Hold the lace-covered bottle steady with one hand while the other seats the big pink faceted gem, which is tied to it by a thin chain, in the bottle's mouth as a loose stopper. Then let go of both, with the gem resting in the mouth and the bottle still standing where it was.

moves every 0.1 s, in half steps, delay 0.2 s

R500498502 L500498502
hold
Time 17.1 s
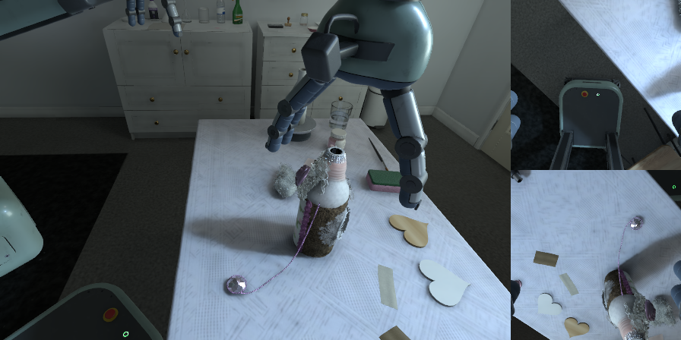C537 R520540311500600500423500564126t500425646i512574647m488574647e496487310 L444529421500600500577500436126t500575645i512426647m488426647e424477410

hold
R498498500 L498500500
R498498500
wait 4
R498500502500502500500t500501500i500499500m500499500 L500500500
R498510504500508500500t500512500i500488500m500488500 L508510494500506494500
R496522508500518500500 L519524485502512486500
R494536512500530500500t500510499i500490499m500490499 L531542473505520478500
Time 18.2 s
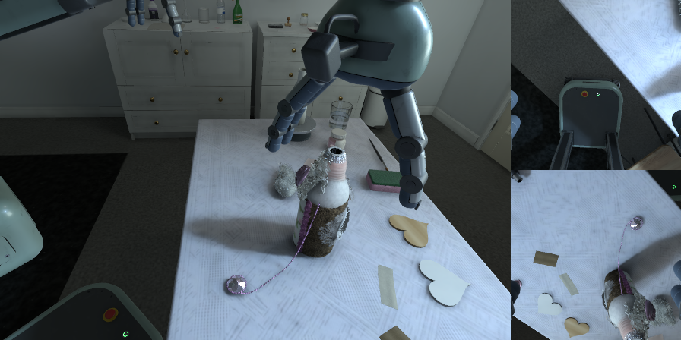C537 R520540311500600500424500564126t500426646i512572647m488572647e496487310 L445529421500600500577500436126t500575645i512426647m488426647e424478410

R491546516500538500500t500507499i500490499m500490499 L541554465507524470500
R491552516500544500500t500506500i500489500m500489500 L547562462507528468500
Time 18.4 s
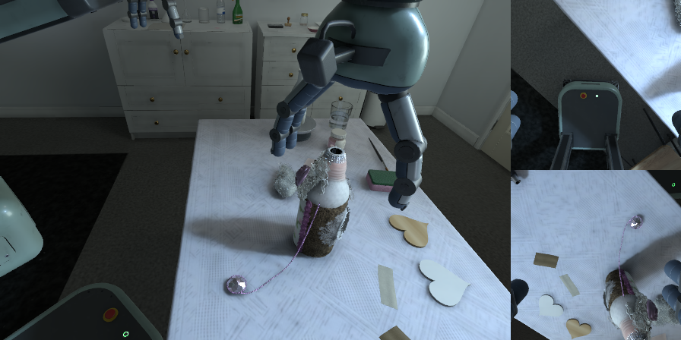C537 R520543312500600500427500568109t500436646i512562647m488562647e496489311 L446532419504600501574497433126t500575645i512426647m488426647e423480407

R489556518500544500500t500506500i500488500m500488500 L549564460507528466500
R489558518500546500500t500506500i500488498m500488498 L549564460507528464500
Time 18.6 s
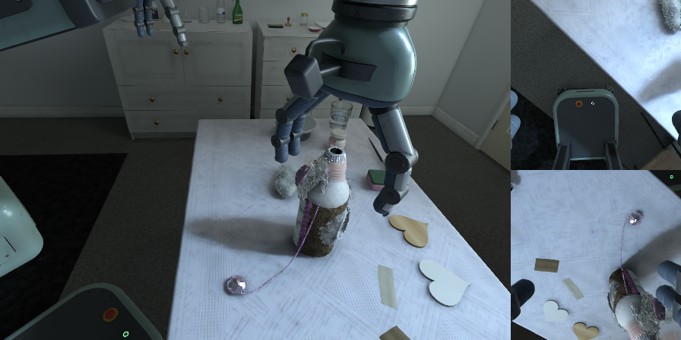C537 R519545313500600500433500574102t500439645i512558647m488558647e495491311 L449535417510599502571494429126t500575645i512426647m488426647e422483406

R487558518502546500500t500507500i500488494m500488494 L549566460507528464500t500495500i500505500m500505500
R487558516502546498500t500508500i500487488m500487488 L549566460507530464500
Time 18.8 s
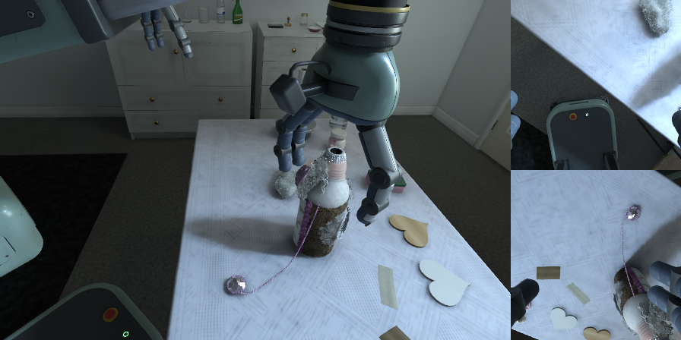C537 R518551314500600500445500584088t500444646i512549647m488549647e494497313 L455542413522598503562489422126t500575645i512426647m488426647e419491401

R485558516502546498500t500509499i500489486m500489486 L551568460507530464500t500495500i500505500m500505500
R485560518500546500500t500509495i500496493m500496493 L551568460507530464500t500496500i500504500m500504500
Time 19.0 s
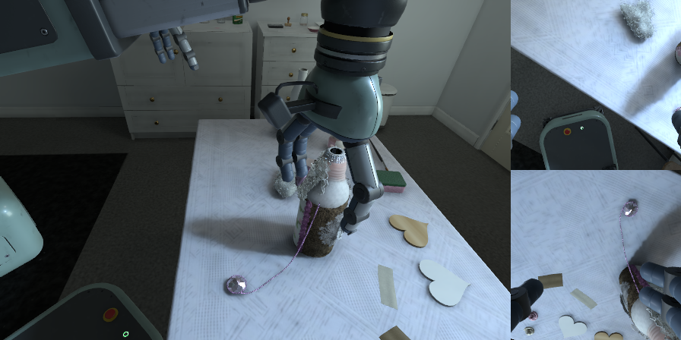C537 R517556316500600501457499590076t500448646i512540643m488540643e493501314 L459547410532595503554484417126t500572646i512429647m488429647e417497398

R485560518500546500500t500509491i500498495m500498495 L551568458505530464500t500496500i500504500m500504500
R485560518500546500500t500510488i500499498m500499498 L551570458505528466500t500497501i500503501m500503501
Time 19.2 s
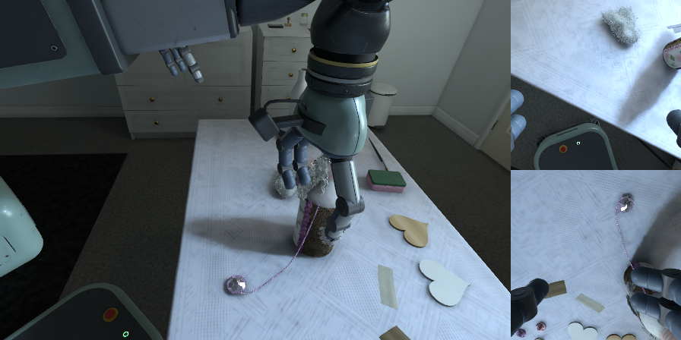C537 R517560317500600501466499594065t500452645i512534635m488534635e492503314 L462552407539592502547482414122t500570646i512431647m488431647e416500397

R483562515500546500500t500505493 L551570460507528466500t500484503i500512502m500512502
R481562515500546500500t500503495 L553572460507528466500t500496501i500504501m500504501
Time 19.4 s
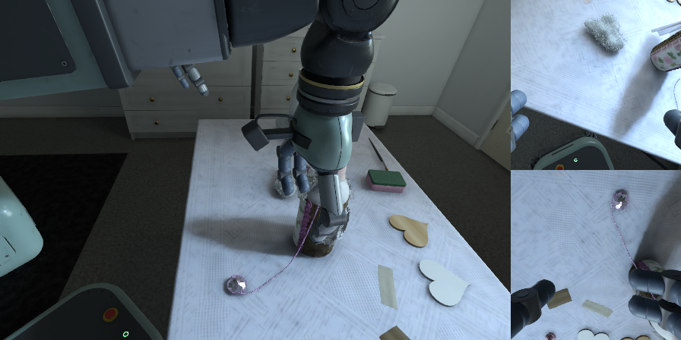C537 R515567318500600501482499598055t500460639i512532632m488532632e490509316 L468559403550587499535479409115t500567646i512435647m488435647e415510394

R481562515500546500500t500502496 L553572458507530464500t500486501i500512501m500512501
R479564517502546500500t500503498 L555572458507530464500t500508497i500494498m500494498
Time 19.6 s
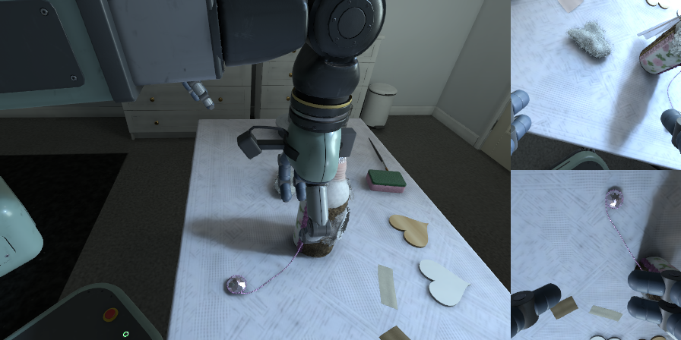C537 R514572320500600501495499600050t500464634i512532631m488532631e488513317 L473565399557582496526478406102t500559648i512440648m488440648e415517392

R479564517502546500500t500503501i500496499m500496499 L555572458507530464500t500509498
R477566517502546500500t500500501i500500499m500500499 L557574458507530464500
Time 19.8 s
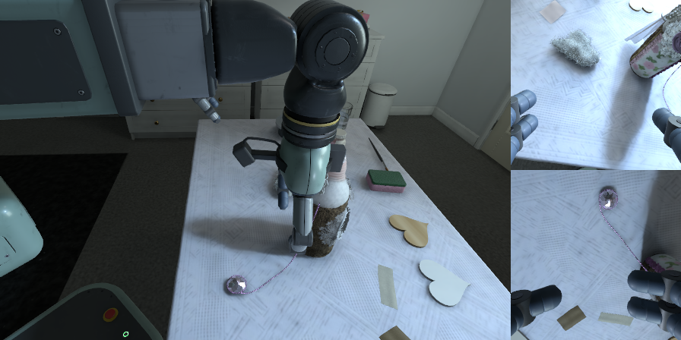C537 R512577321500600501508499600049t500466631i512532631m488532631e487517318 L478570396565576493515478404094t500555648i512444649m488444649e415525391

R477566515500546500500t500500498i500501500m500501500 L557576456507528466500t500504499
R475568515500546500500 L557578456507528466500
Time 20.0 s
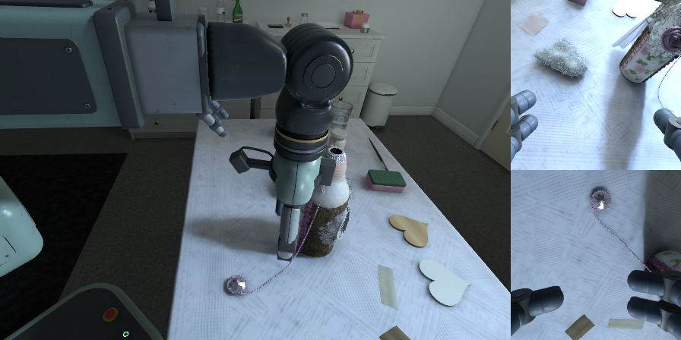C537 R511581322500600501518499598047t500467631i512531630m488531630e486519318 L481575393570571489507478403106t500562646i512439647m488439647e415528391

R473568515500546500500 L559578456507528466500
R471570517500546500500 L561580458507530464500
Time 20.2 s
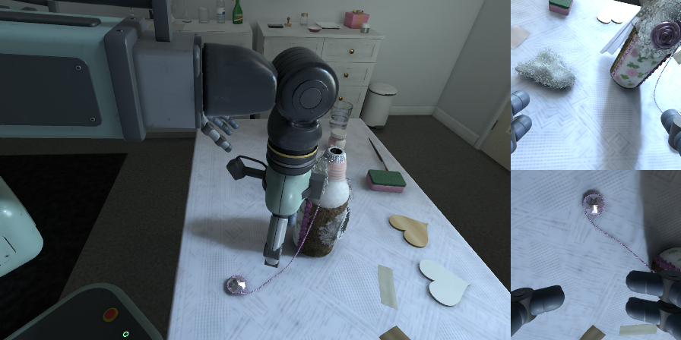C537 R509588323500600501534499594047t500467630i512531630m488531630e484526319 L488583388576562483495481402113t500566646i512436647m488436647e419541390

R471572517500546498500 L563582456507530464500
R469576517500546498500 L566584454507530464500
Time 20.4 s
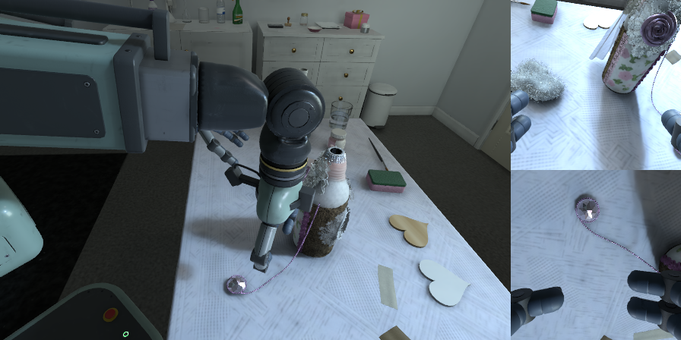C537 R507594325501600501546499589047t500467629i512531630m488531630e481531320 L493589384580556478485483403113t500566645i512436646m488436646e422550390

R467578517502546500500 L566584452507528466500
R465578517502542500500 L566582452507526468500
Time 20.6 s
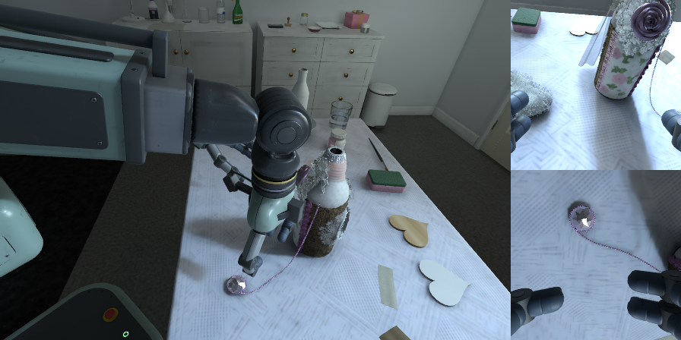C537 R505599326501600501555499584047t500467629i512532630m488532630e480533321 L497594381583550474477486404113t500566645i512436646m488436646e424555390

R465576515502538500500 L561576456505524470500
R470566513500532500500 L551564464505520476500
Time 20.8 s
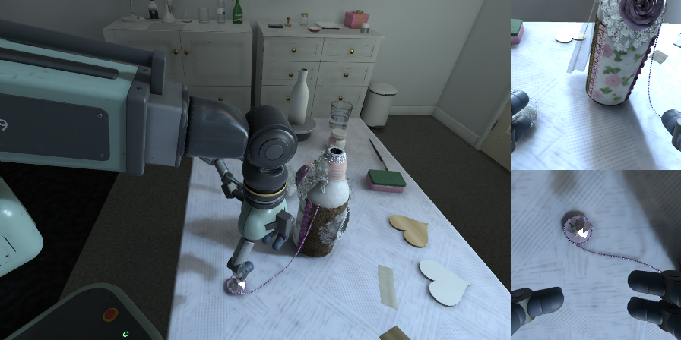C537 R502607327501600501568498574047t500467629i512532630m488532630e477541322 L504603376585541466466492406113t500566645i512436646m488436646e432569390

R474552511500524500500 L539548471503514482500
R484532507500516500500 L525530483502508490500
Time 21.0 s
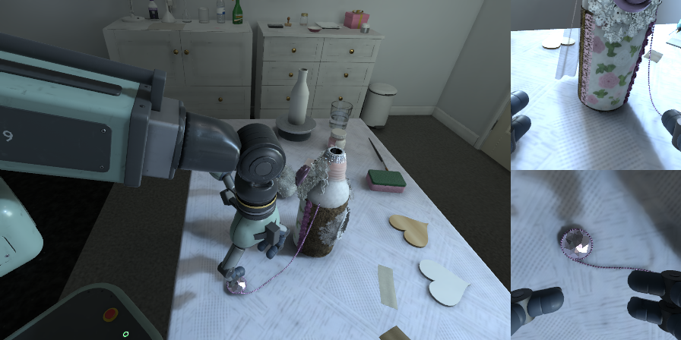C537 R499613328501600501575498566047t500467629i512532630m488532630e475545323 L509609372585534461460496409113t500566645i512436646m488436646e437578390

R490516504
hold
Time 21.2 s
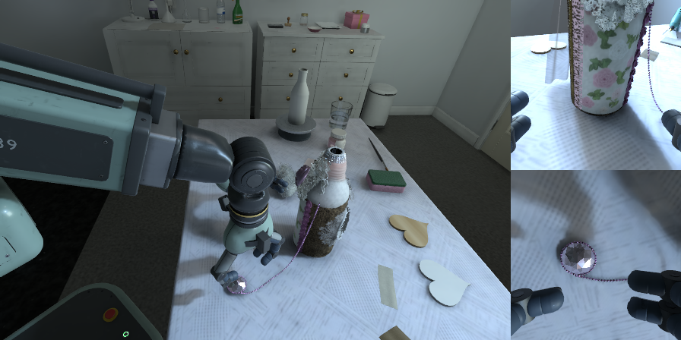C537 R497618329502600501579498561047t500467629i512532630m488532630e473548323 L512613370585530458456499410113t500566645i512436646m488436646e439582390

hold
hold
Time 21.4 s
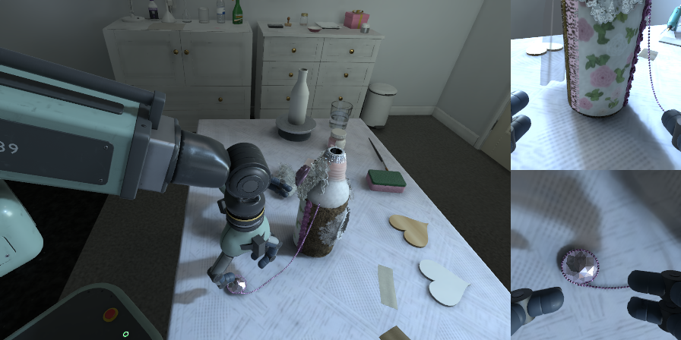C537 R497619330502600501581498559047t500467629i512532630m488532630e473549324 L513614369585530457455500411113t500566645i512436646m488436646e440583390

hold
hold
R500496502
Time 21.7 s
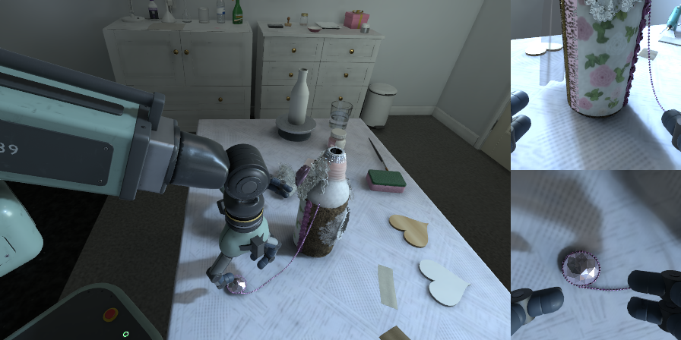C537 R496619330502600501581498559047t500467629i512532630m488532630e473549324 L513614369585530457455500411113t500566645i512436646m488436646e440583390

L498496502
hold
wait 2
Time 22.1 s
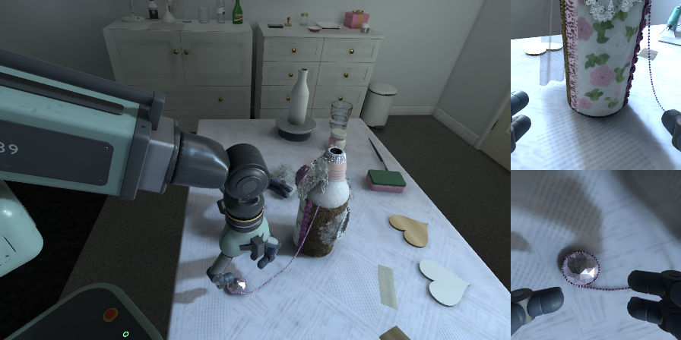C537 R497619330502600501581498559047t500467629i512532630m488532630e473548324 L513614369585530457455500411113t500566645i512436646m488436646e440583390

R494502500 L512502494502500502500t500498500i500501500m500501500
R490506498 L526508487504502504500t500495501i500504501m500504501
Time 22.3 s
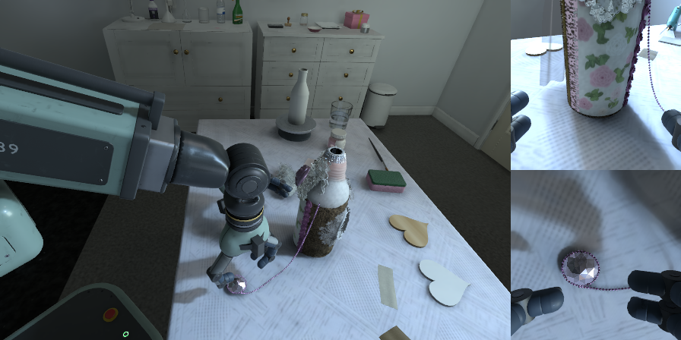C537 R497619330502600501581498559047t500467629i512532630m488532630e473548324 L513614369585530457455500411113t500566645i512436646m488436646e440583390

R484514495 L545514475504502508500t500498500i500501500m500501500
R482518495 L555518470506502512500t500497501i500503501m500503501
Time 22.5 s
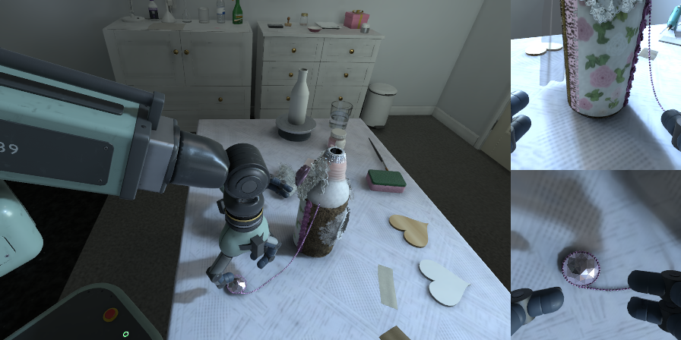C537 R496619330502600501581498559047t500467629i512532630m488532630e472549323 L514614368585531457455500411110t500564646i512437647m488437647e442583389

R482524495 L563518466506502512500t500494501i500505501m500505501
R484526497 L565516466506502512500t500491501i500507501m500507501
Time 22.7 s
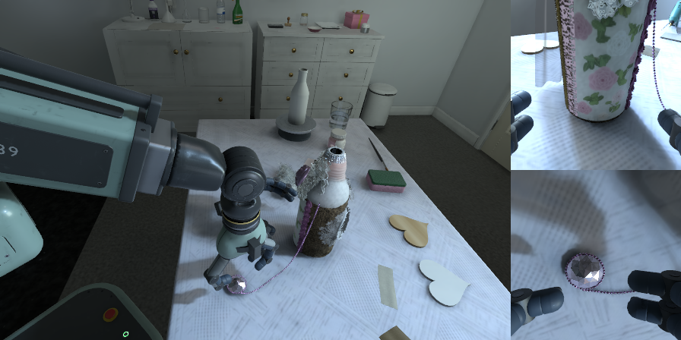C537 R495621329502600501581498559047t500467629i512532630m488532630e471550323 L519616366584534457454500411108t500563646i512438647m488438647e446583387

R490528498 L563514466504502508500t500501500i500500499m500500499
R494526500 L557510470t500505499i500497499m500497499
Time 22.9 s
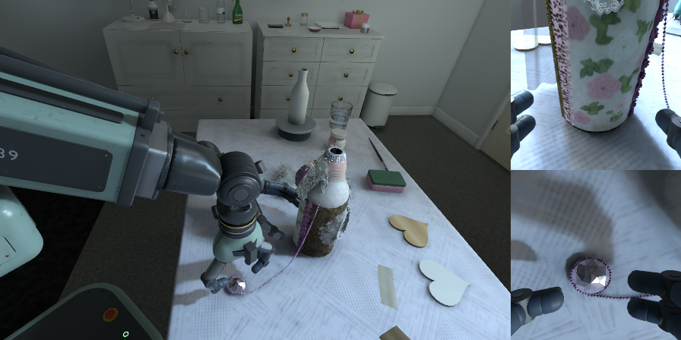C537 R493623329502600501581498559047t500467629i512532630m488532630e470552323 L524618363582538457454500411099t500558647i512442648m488442648e452583385

R498522500 L547506476
R498516502 L537502481
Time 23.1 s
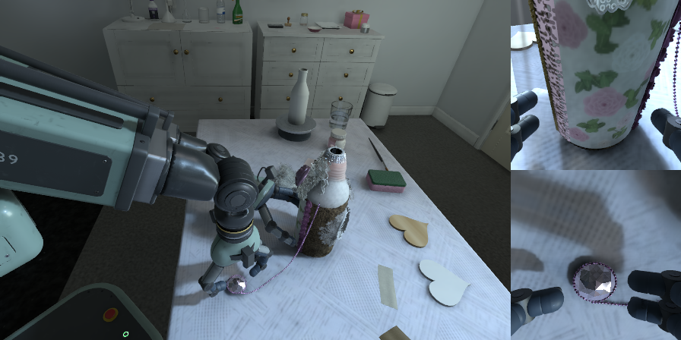C537 R493625329502600501581498559047t500467629i512532630m488532630e470552323 L528619361581539457453500412100t500559647i512442647m488442647e455583384

L522500489
R498504502
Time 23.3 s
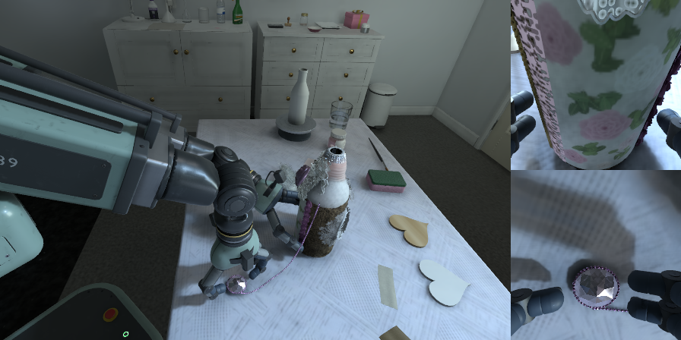C537 R493627329502600501581498559047t500467629i512532630m488532630e470555323 L533619359581540457453500412106t500562646i512439647m488439647e461584381

hold
R500500500 Lt500493500i500506500m500506500
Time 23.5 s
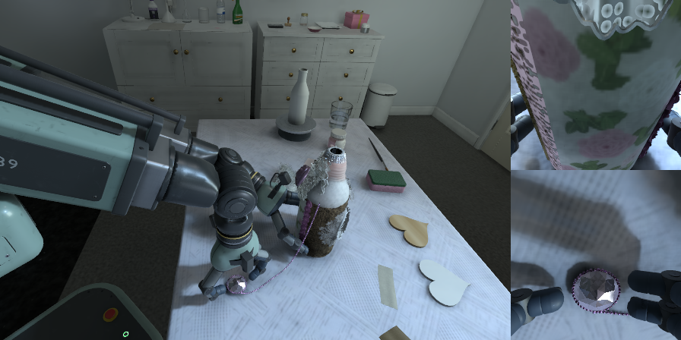C537 R493628329502600501581498559047t500467629i512532630m488532630e470555323 L534620358581540457453500412106t500562646i512439647m488439647e462584381

R500498500 Lt500487500i500512500m500512500
Li500512500m500512500
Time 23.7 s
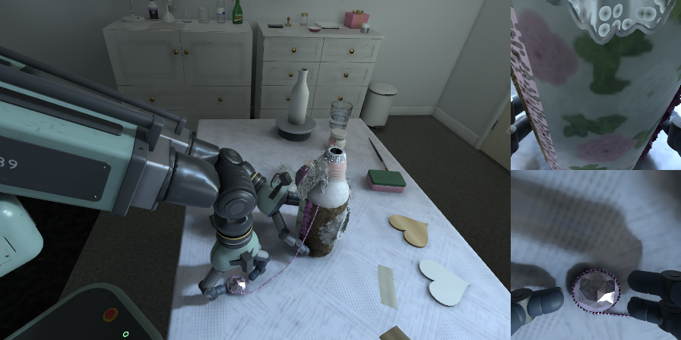C537 R493628329502600501581498559047t500467629i512532630m488532630e470555323 L534620358581540457453500412104t500561646i512440647m488440647e462584381

Li500512500m500512500
Lt500505500i500501500m500501500
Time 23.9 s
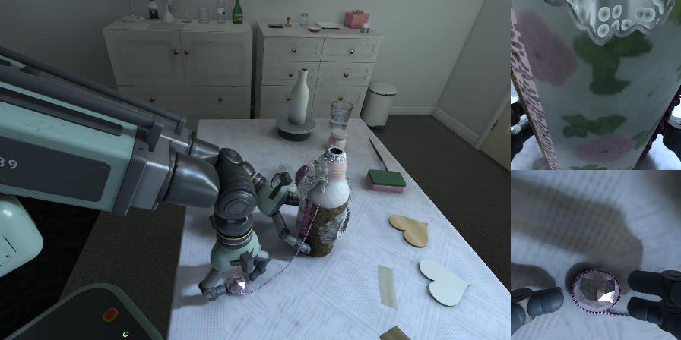C537 R493628329502600501581498559047t500467629i512532630m488532630e470555323 L534620358581540457453500412090t500553646i512447647m488446647e462584381

Lt500501500i500501500m500502500
Lt500495501i500503501m500503501
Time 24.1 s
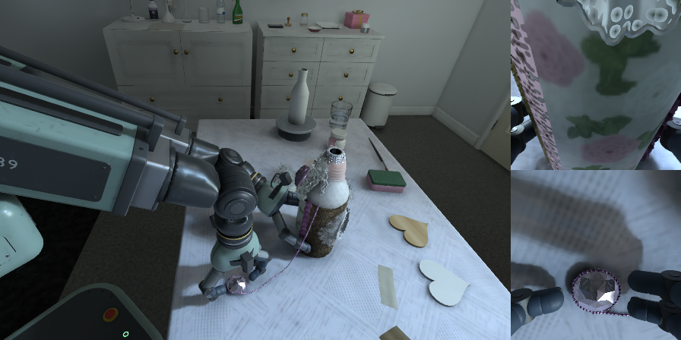C537 R493628329502600501581498559047t500467629i512532630m488532630e470555323 L534620358581540457453500412088t500554646i512449647m488449647e462584381

Lt500492501m500504500
Lt500491501i500508500m500508500
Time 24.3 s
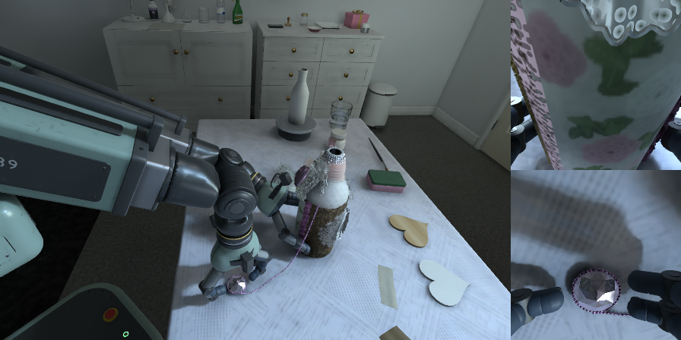C537 R493628329502600501581498559047t500467629i512532630m488532630e470555323 L534620358581540457453500412090t500556646i512449647m488448647e462584380

Lt500490500i500509500m500509500
Lt500491500
Lt500492500
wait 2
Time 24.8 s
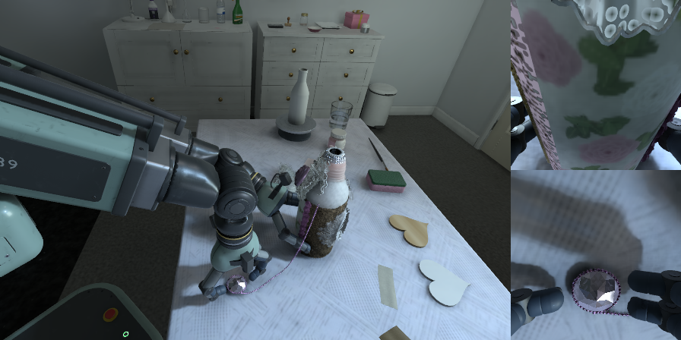C537 R493628329502600501581498559047t500467629i512532630m488532630e470555323 L534620358581539457453500412088t500554646i512449647m488449647e462584380

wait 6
R500500502
R498504502
R498506502
R498506502
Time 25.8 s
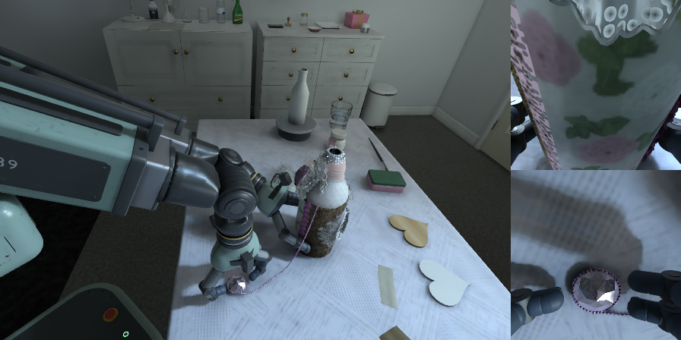C537 R493628329502600501581498559047t500467629i512532630m488532630e470555323 L534620358581539457453500412088t500554646i512449647m488449647e462584380

hold
R500502500
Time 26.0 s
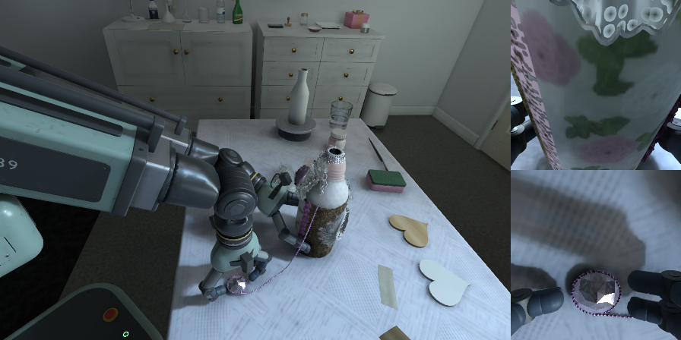C537 R493629329501600501581498559047t500467629i512532630m488532630e470556323 L534620358581539457453500412088t500554646i512449647m488449647e462584380

hold
R500500500
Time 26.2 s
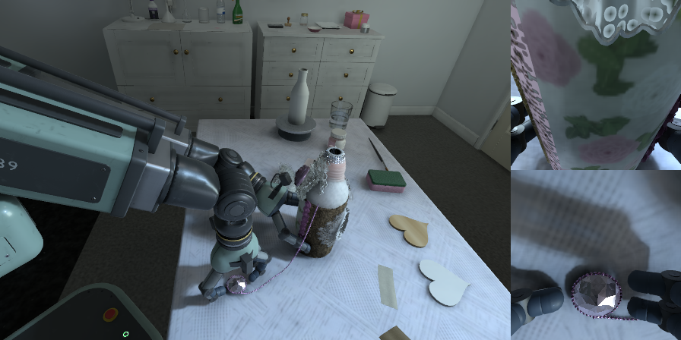C537 R493629329501600501581498559047t500467629i512532630m488532630e470556323 L534620358581539457453500412088t500554646i512449647m488449647e462584380

Rt500509500i500491500m500491500
R500500502t500511500i500488500m500488500
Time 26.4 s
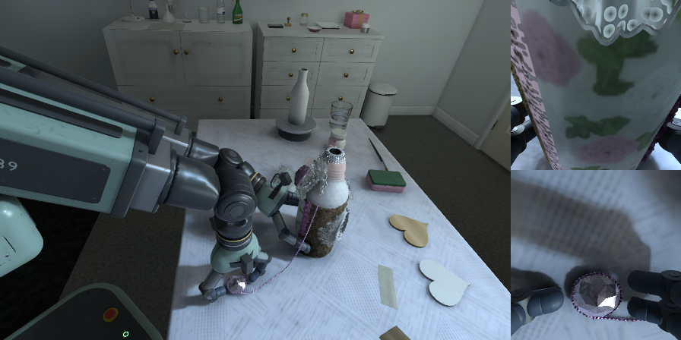C537 R493630329502600501581498559047t500467629i512532630m488532630e470557323 L534620358581539457453500412088t500554646i512449647m488449647e462584380

Rt500512500i500488500m500488500
Rt500501500i500501500m500501500
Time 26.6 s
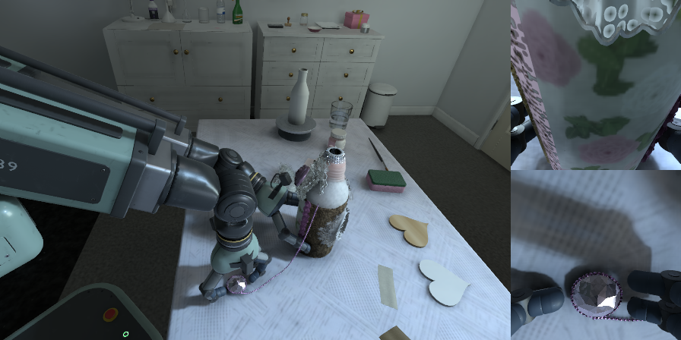C537 R493630329502600501581498559044t500469629i512530630m488530630e470557323 L534620358581539457453500412088t500554646i512449647m488449647e462584380

Rt500500499i500503499m500502499
Rm500501499
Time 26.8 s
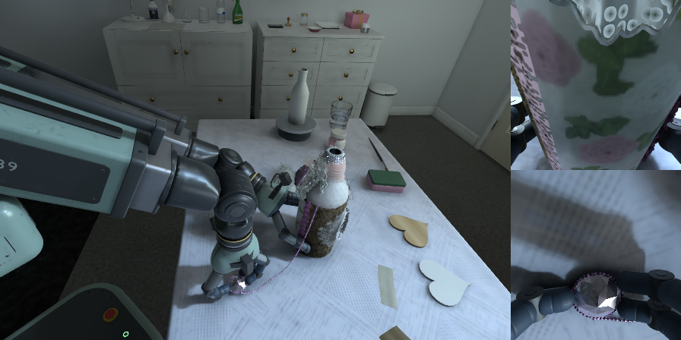C537 R493630329502600501581498559029t500476630i512522631m488523631e470557323 L534620358581539457453500412088t500554646i512449647m488449647e462584380

Rt500502499i500499499m500498499
hold
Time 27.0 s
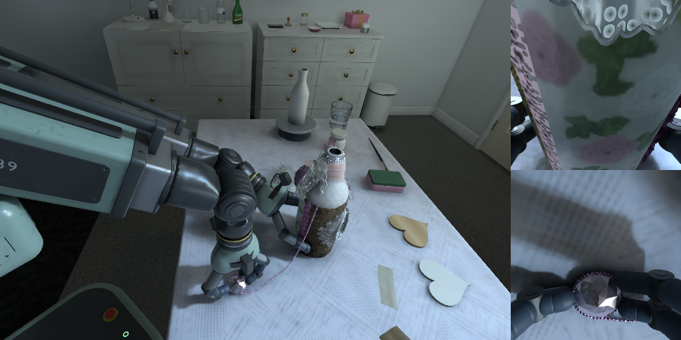C537 R493630329502600501581498559032t500475629i512524630m488525630e470557323 L534620358581539457453500412088t500554646i512449647m488449647e462584380

hold
R498492500
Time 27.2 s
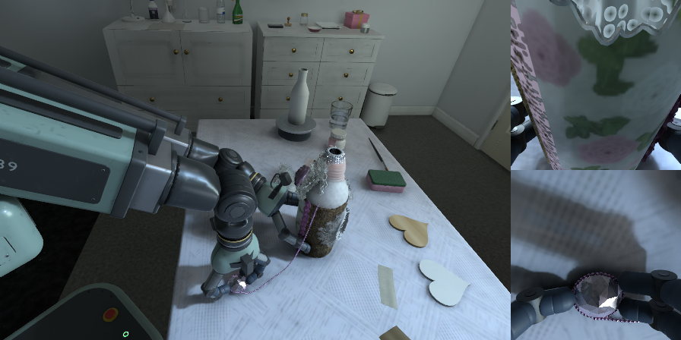C537 R493630329502600501581498559032t500476629i512524630m488525630e470557323 L534620358581539457453500412088t500554646i512449647m488449647e462584380

R498486500
R498480500
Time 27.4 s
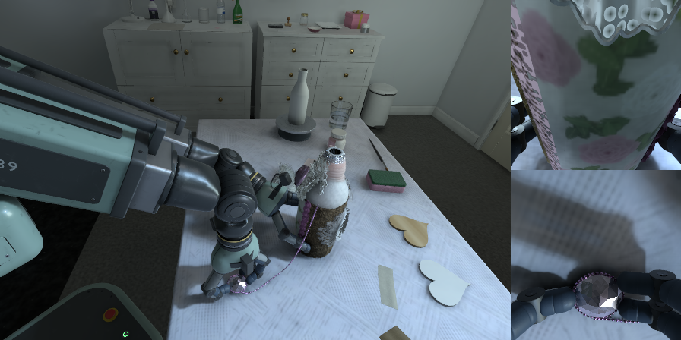C537 R493630329502600501581498559031t500476629i512523630m488524630e470557323 L534620358581539457453500412088t500554646i512449647m488449647e462584380

R500476500t500501500
R500474502
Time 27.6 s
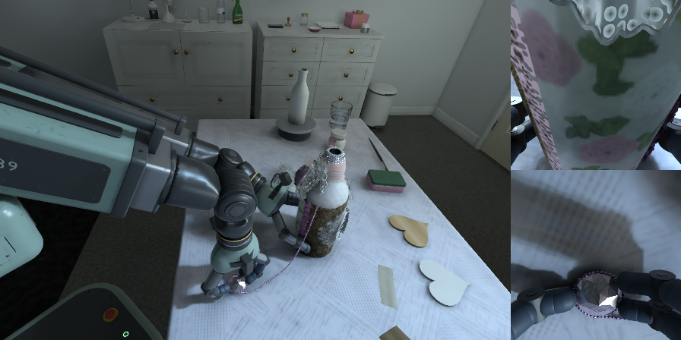C537 R493629329502600501581498559029t500477629i512523630m488523630e470556323 L534620358581539457453500412088t500554646i512449647m488449647e462584380

R500476502
R498482502t500500501i500500501m500500501
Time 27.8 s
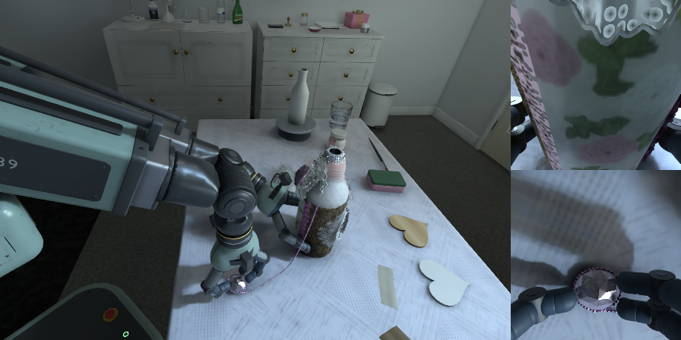C537 R493627329502600501581498559029t500477629i512523630m488523630e470554323 L534620358581539457453500412088t500554646i512449647m488449647e462584380

Rt500504501i500496501m500496501
hold
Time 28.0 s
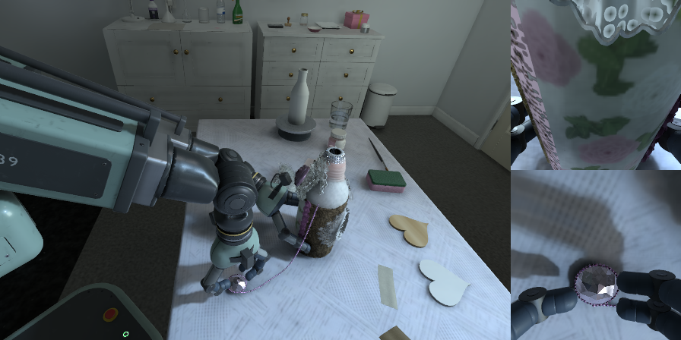C537 R493625329502600501581498559029t500477629i512523630m488523630e470553323 L534620358581539457453500412088t500554646i512449647m488449647e462584380

R500498500t500503500i500496500m500496500
Rt500500499i500499500m500499500
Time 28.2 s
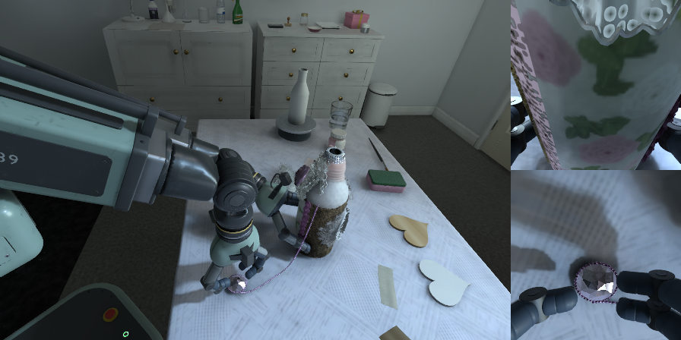C537 R493624329502600501581498559025t500479630i512522630m488521631e469552323 L534620358581539457453500412088t500554646i512449647m488449647e462584380

R500496502t500498500
R500488502t500500499i500498499m500498499
